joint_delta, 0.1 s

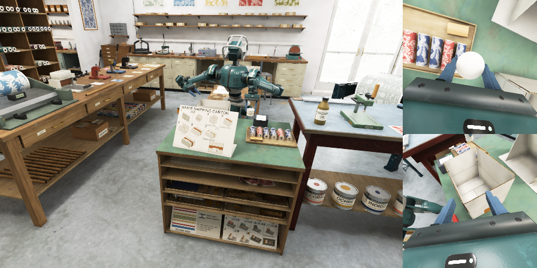R joints 64 45 -47 87 -61 77 -55, 513 -127 239, -1 87 -50, 100 0 -1, 70. L joints 76 57 -58 92 -113 97 47, 551 372 202, 33 11 -94, 33 -94 1, 56. Torso joints 375. Base. Camera 2136 871 786, -78 -45 -44, -51 86 1

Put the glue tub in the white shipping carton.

R500500500500500500500500 L523456503541503547574494 B500500500
